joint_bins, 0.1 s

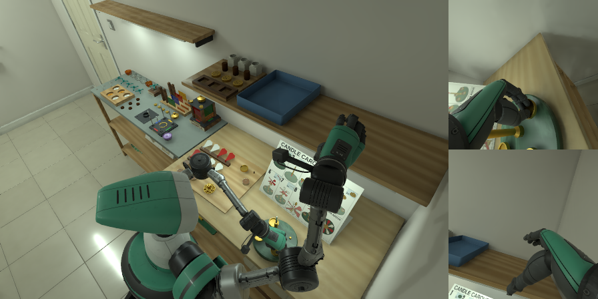R joints 128 39 -19 73 62 -96 25, 464 -302 677, 63 44 -64, 73 -4 68, 96, tips 15 -12 123, 21 106 124, 4 106 125, -13 107 122, -28 104 102. L joints 105 -2 -95 98 62 -59 39, 387 -232 58, 17 7 -98, -38 92 0, 4, tips 14 -37 125, 24 -56 125, 6 -56 125, -10 -40 66, -21 -39 60. Torso joints 192. Base. Camera -23 -514 1133, 43 58 -70, 75 -66 -9

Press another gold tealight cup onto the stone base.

128 128 128 128 128 128 128 255 128 128 128 128 128 128 128 128 128 128 128 128 128 128 128 128 128 128 128 128 128 128 15 128 128 128 128 128 128 128 128 128 128 128 128 128 128 128 128 128 128 128
